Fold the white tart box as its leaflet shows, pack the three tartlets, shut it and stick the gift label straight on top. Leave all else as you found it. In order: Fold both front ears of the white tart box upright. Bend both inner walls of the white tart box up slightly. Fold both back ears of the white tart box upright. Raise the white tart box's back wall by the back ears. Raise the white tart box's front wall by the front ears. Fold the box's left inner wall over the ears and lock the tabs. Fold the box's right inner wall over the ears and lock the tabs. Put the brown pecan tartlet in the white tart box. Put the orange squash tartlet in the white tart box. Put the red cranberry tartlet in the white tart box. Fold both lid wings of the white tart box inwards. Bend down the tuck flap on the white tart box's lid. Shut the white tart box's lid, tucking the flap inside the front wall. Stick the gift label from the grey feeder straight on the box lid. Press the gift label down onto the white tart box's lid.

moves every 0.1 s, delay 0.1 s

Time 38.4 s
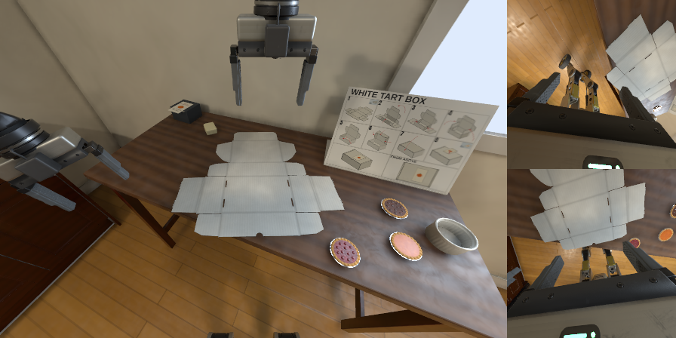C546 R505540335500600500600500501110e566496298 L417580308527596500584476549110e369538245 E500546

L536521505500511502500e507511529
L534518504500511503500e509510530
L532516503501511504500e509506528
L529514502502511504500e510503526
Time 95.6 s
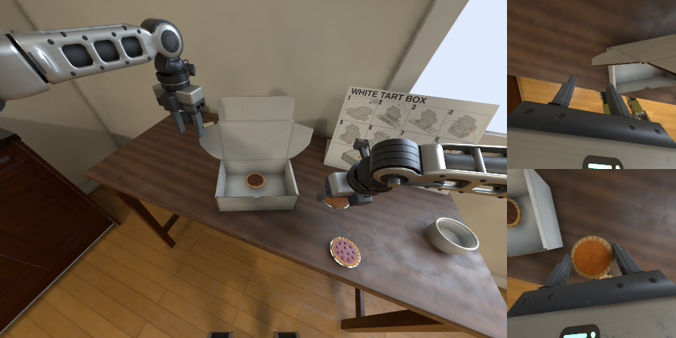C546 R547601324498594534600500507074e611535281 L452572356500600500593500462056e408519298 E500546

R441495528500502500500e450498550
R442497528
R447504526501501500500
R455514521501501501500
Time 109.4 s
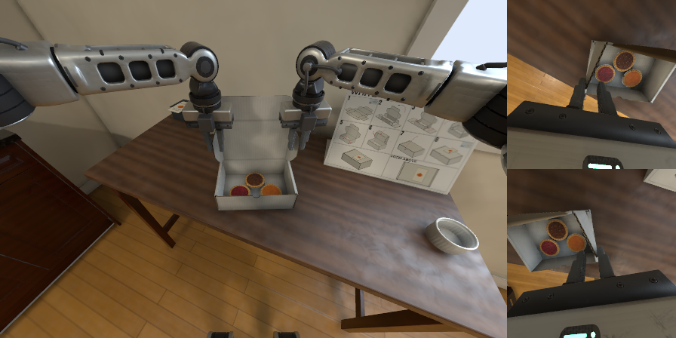C546 R526580348500600501600500503022e582527303 L471580347500600501600500504022e415520302 E500546

R496500501500510500500 L503500501500490500500
hold
hold
R501500500
R500502497503502501500 L501502497503498500500
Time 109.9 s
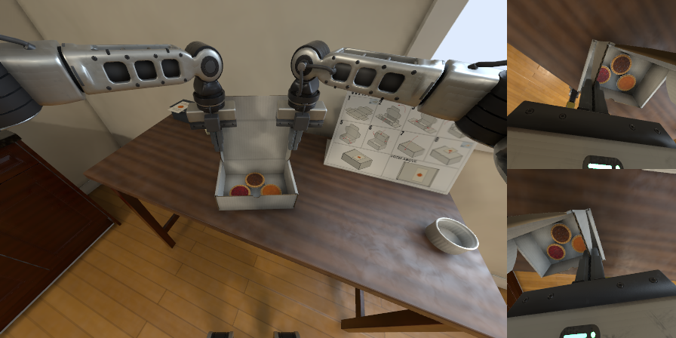C546 R525580349500600501600500494002e582527303 L472580347500600501599500512002e416520302 E500546

R499505493508504501500 L502505494508496500500
R500510488514503501500 L502510489514497500500
R501514485519501501500 L500514485519499501500
R501518482523500500500 L500518482523500501500
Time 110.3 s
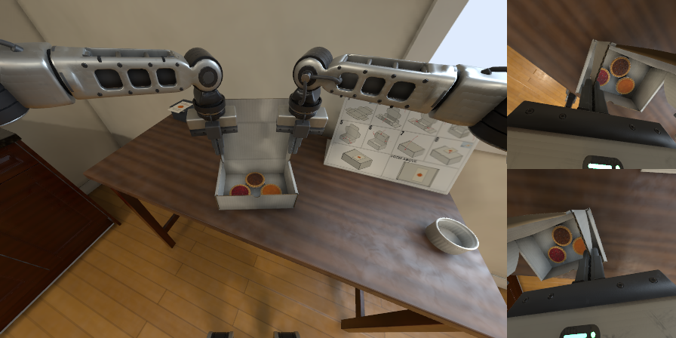C546 R525583345500599517600502491002e590528299 L473583344499599517599498516002e410519300 E500546

R501522482526501500500 L500522482526500501500
R500526483527500501500 L500526483527500501500e498509500
R500526485526500501500 L500526485526500501500e503514504
R500518490519499500500 L501518490519500500500e506514505
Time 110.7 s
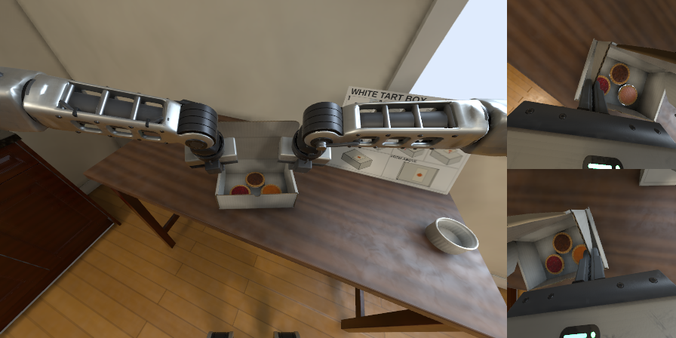C546 R526593338499584554600506493002e596536295 L473593336498585553599494513002e407523299 E500546

R501508496509497499520 L502509496509499499500
R502501498504496497500 L502503499504499499500
R503498495502497497500 L501503500502498499500
R503491489502498498500 L501503500502498498500
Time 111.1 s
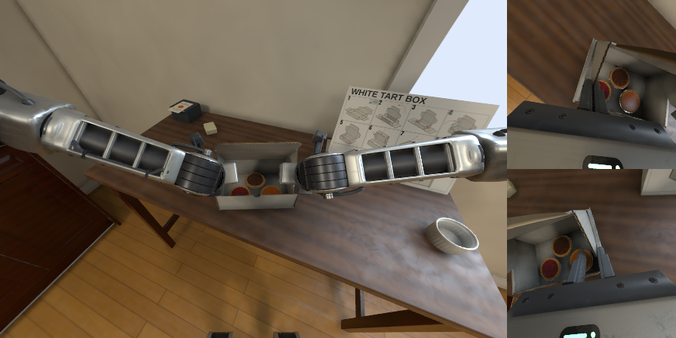C546 R526596335498576565600505498022e597538294 L473597334498576564599492513002e409526300 E500546

R505485485 L501503500503498498500
R524485490497498498500 L501504499505498499500
R546489498492496496500 L501507499507498499500
R559492501483497497500 L502511498511499498500
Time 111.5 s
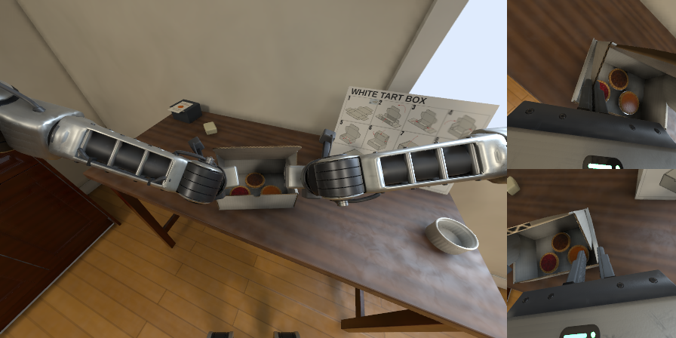C546 R534591331498577564600501501022e608533285 L474598334497572569598489516002e411530301 E500546

R555493501478499499500 L502515498515499498500
R532494501484500500500 L501520498518499499500e516528506
R511498501 L500520499518500500500e514532503
L500513499511501500500e506524499
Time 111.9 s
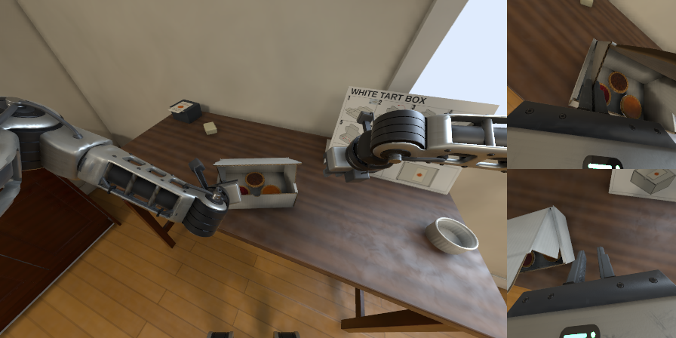C546 R551588331498589545600500503022e616529274 L474604333496557582598485515002e415538303 E500546

R499500500500500500500 L500503499502501500500e498508498
L498495500492502501500e487492496
L497487500485503504500
L495482501482504506500
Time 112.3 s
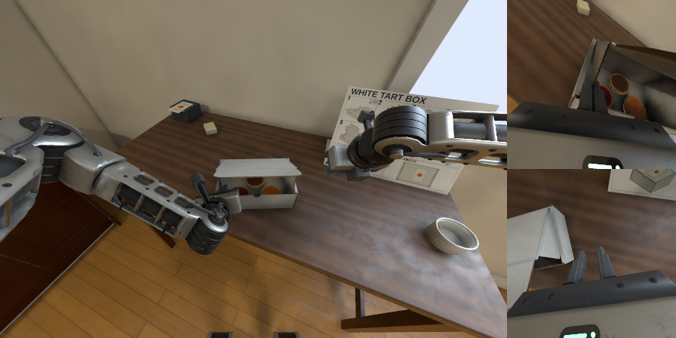C546 R552588331498590544600500503022e616528274 L474606333497553585598486512002e414543302 E500546

L495483502484505506520
L496488502489505504500
L498491501494504503500
L499487495496502502500
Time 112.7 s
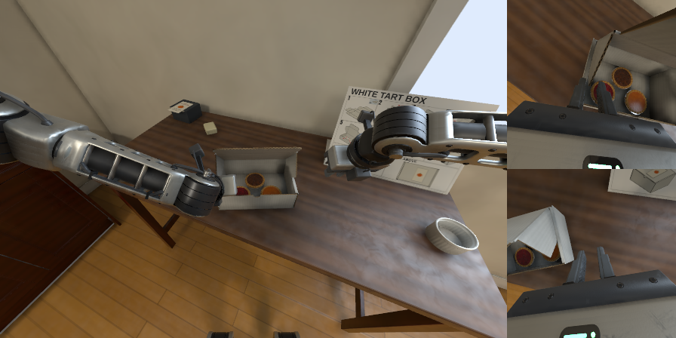C546 R551588331498590544600500503022e616528274 L472599333498572570600496507022e407530299 E500546

L500480489496500501500
L500471485494500500500e496477495
L501468485492500500500
L501478490
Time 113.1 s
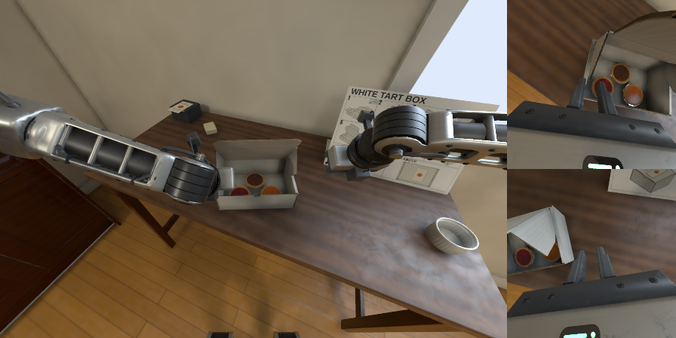C546 R551588331498590544600500503022e616528274 L472589328498577564600498506022e405522297 E500546

hold
hold
hold
R498491505498502503497 L510491495497508503508
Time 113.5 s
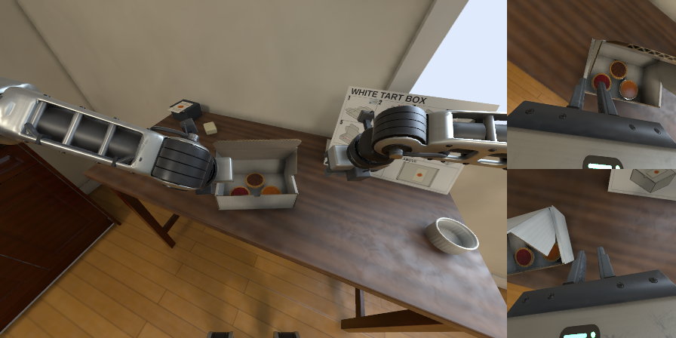C546 R551588331498590544600500503022e616528274 L472586327498579561600498506022e405520297 E500546

R495483513495505508492 L522480489495517507522
R490488525489510516500 L533470482493525510500
R485498536485515523495 L540465477491531513515
R482504541483517527500 L544462475490534514500e530466501
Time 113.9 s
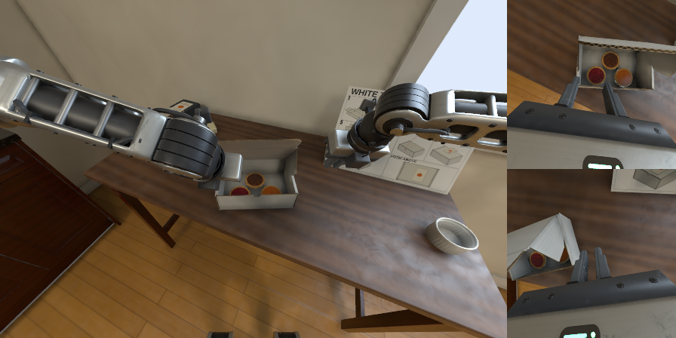C546 R548584339487593534598517491008e613528279 L483576321505584554597509478057e412510298 E500546

R481505542482517528492 L543463477490535514514
R479506542482517527500 L540466486490535514500
R474509541483517527500 L536472500490535515515
R465517537484517526500 L531482522489535515500
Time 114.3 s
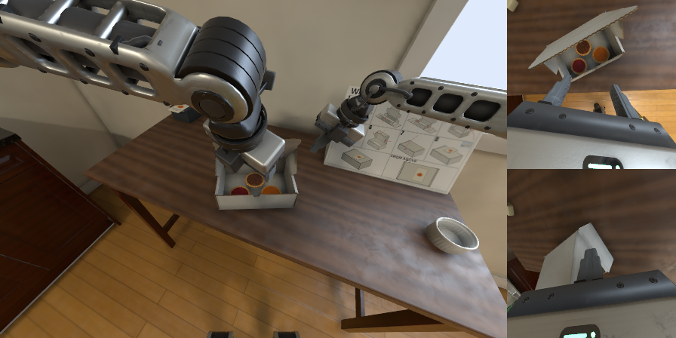C546 R541585355460590517582543463000e605532287 L498562314509591540574520436073e422502299 E500546

R458523533484517525500e463527526 L526490540490534514511
R455525527486515522500 L521494547491532512500
R458524522488512519500 L517495544492529511506
R467520516491509515500 L513497535494523509500
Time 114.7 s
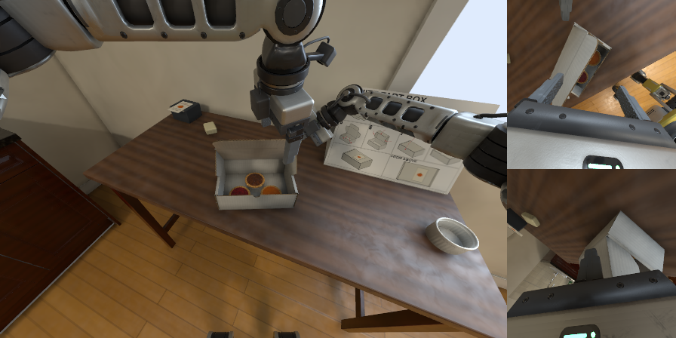C546 R522595370431572510548556432000e586547299 L511556329504598519525517405105e441506303 E500546

R476514511494507510500 L510498526497516507500
R487508505497504505500 L505499515499509504500
hold
R500501500
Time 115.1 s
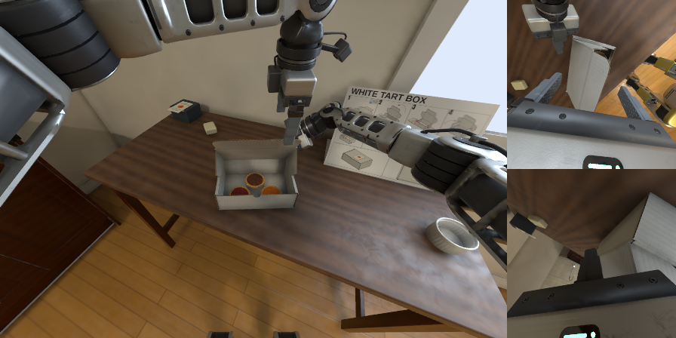C546 R513600374423563511535555424000e579552301 L515555339499599513503513401105e449508304 E500546

R500500500
R500502500 L499503501
R500513499 L500514502502499500500
R500524497 L500526504504499500500e496508503
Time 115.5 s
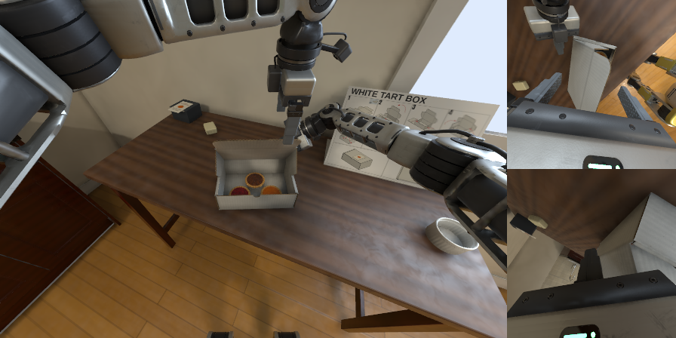C546 R513600374423563511535556424000e579552301 L515556339499599513503513401105e449508304 E500546

R500526496 L500534509e498512504
R500520495 L500536514
R500512495 L500535515501500500500
R501506495 L499532512502500500500
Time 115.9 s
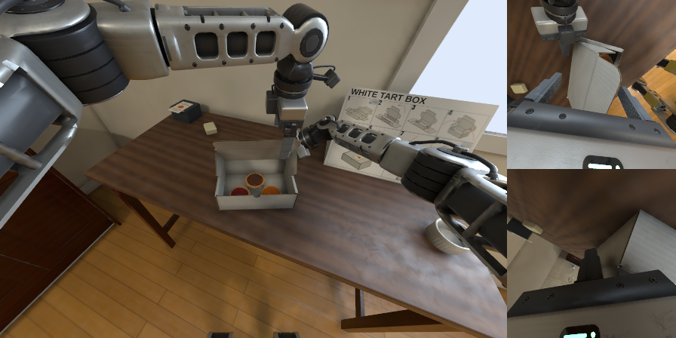C546 R513610372423563511535555424000e578557300 L515571343499599517504517402105e449516306 E500546

L500527502503500500500
L500522493503500500500
L500517490505500500500
L499517494507500500500e496499500
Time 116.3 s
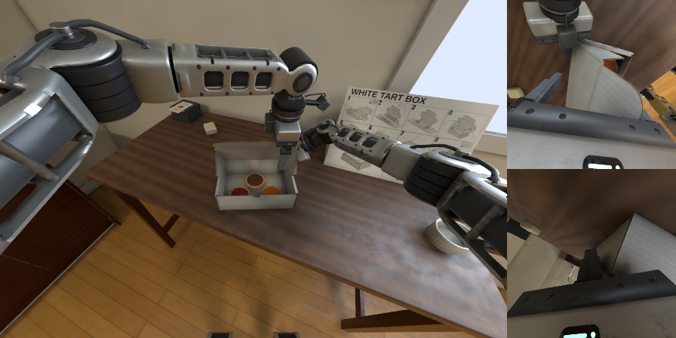C546 R513611371423563511535556425000e579557300 L515581343499598521504521402105e448520307 E500546

L499518499510500500500
L499519502512500501500
L499521507513500501500
L498521512514500501500
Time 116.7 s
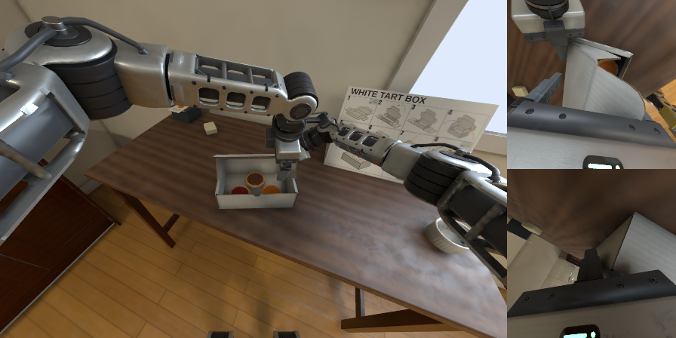C546 R514610372423563512534556425000e579557300 L515586341499594535503535406105e447519307 E500546

L498519516515499501500
L498514516514499500500
L498510517514500500500
L498508517513500501500
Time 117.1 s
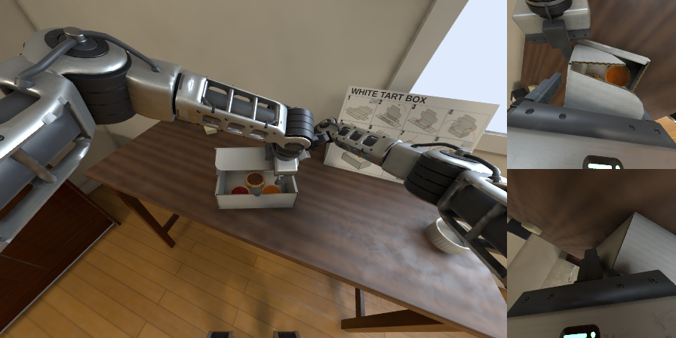C546 R513610372423563511535556425000e579557300 L515593346498585553504553416105e449521307 E500546

R499502498 L499505512
L499501504501500500500
L500494490492500500500
L500486479484500499500
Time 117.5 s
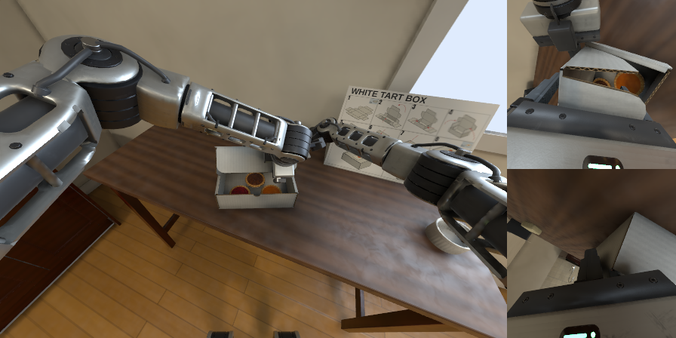C546 R513610371423563511535556425000e579557300 L514595348498581559503559419105e449521307 E500546

L501474475478500499500
L501464476476500500500
L501455479478500500500e497483497
L501451482481500499485e498481496
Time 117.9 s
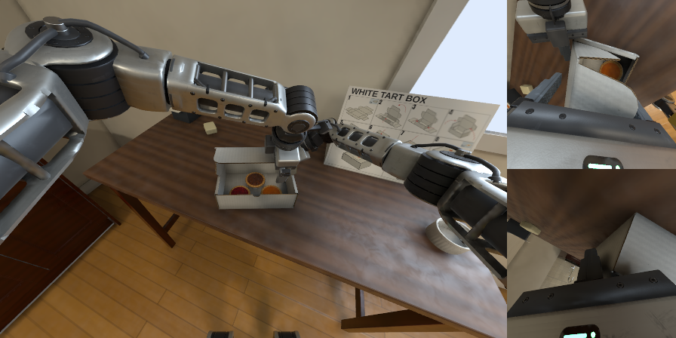C546 R513610371423563511535556425000e579557300 L515585340498594535504535407105e446518307 E500546

L501455487484500499500e501484496
L501464491488500499500
L501479495493500500500
L500493499
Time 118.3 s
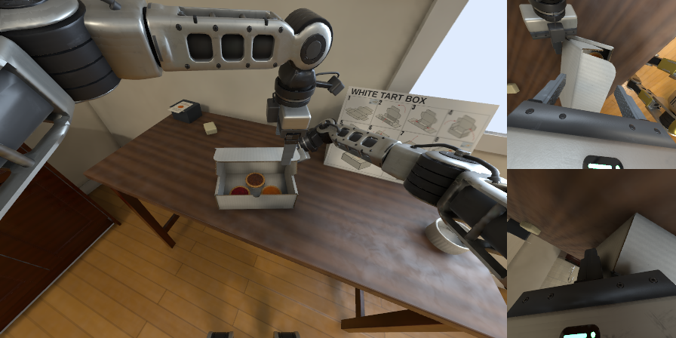C546 R513611371423563511535555424000e579557300 L515566334500599512504512401090e446511305 E500546

hold
hold
hold
hold
L499503512498501500500
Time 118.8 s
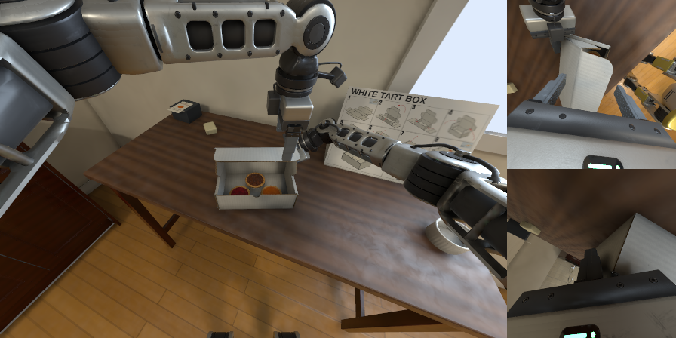C546 R513611371423563511535556424000e579557300 L515565334499599510504510401090e447511305 E500546

L499507523496502500500
L499514518
L500518506
L500521497500500500500
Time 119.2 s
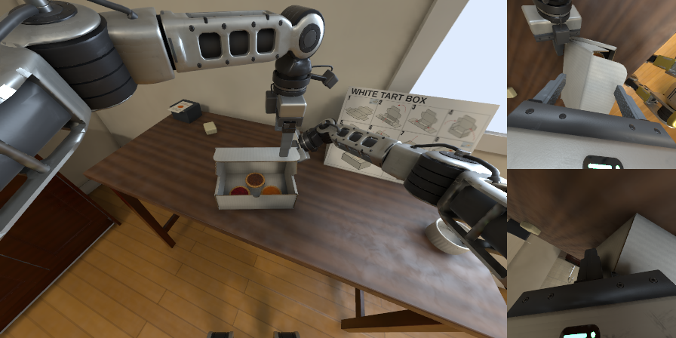C546 R513611371423563511535555424000e579557299 L515570340500600506502506400090e449516306 E500546

L500521495499500500500
L500521498
L500520501499500500500e501507501
L500519505
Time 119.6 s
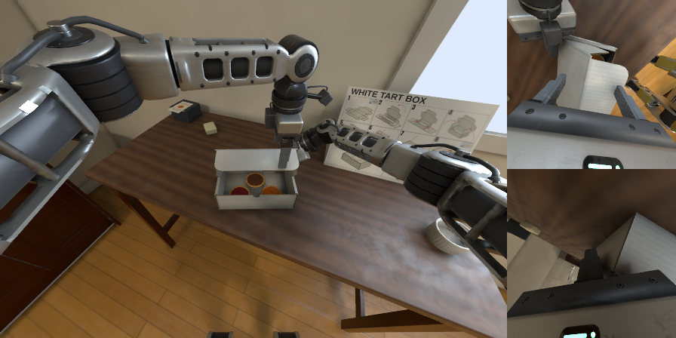C546 R513611371423563511535556425000e579557300 L515578339500600505502505400090e449520307 E500546

L500517507
L500516504500500500500
L500514500499500500492
L500509500
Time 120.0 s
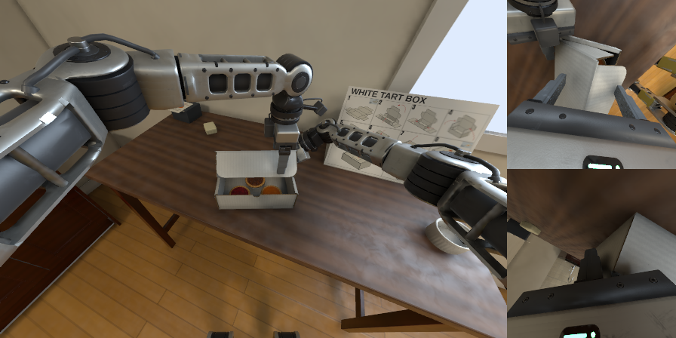C546 R513611371423563511535556425000e579557300 L515585340500600503502503400082e450524307 E500546

L499505503502500500495
L499510503509500500500
L499518501514500500490
L499522499513500500500
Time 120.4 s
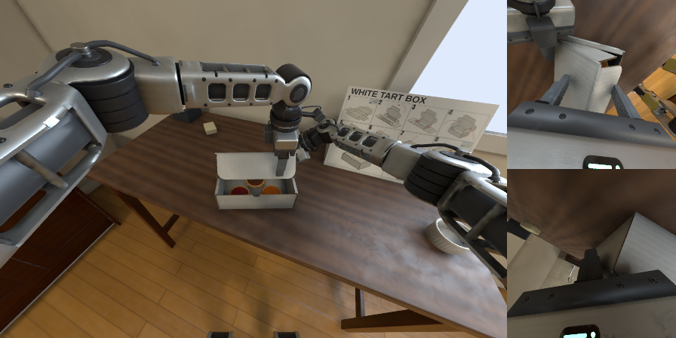C546 R513611371423563511535556425000e579557300 L515589340500599513502513401068e448524308 E500546

L500522498508500500500
L499520500
L499519501501500501504e502506500
L499519502e504506500
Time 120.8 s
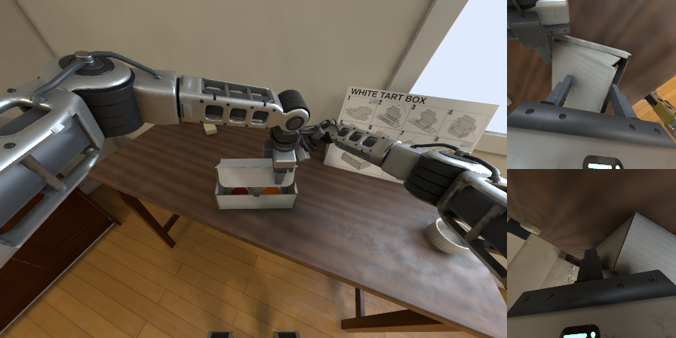C546 R513611371423563511535556425000e579557300 L515597339500598521502521402070e448526308 E500546

L499519503499499500513
L499513503
L500505502500500500500
hold
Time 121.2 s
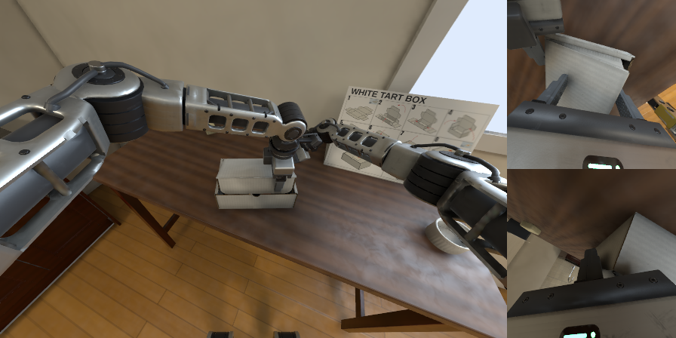C546 R513611371423563511535556425000e579557300 L515601340499598521502521402084e448528308 E500546

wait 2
L500505498498500500500
L500507495496500500506
L500509493493500500500
L500510491491500500512
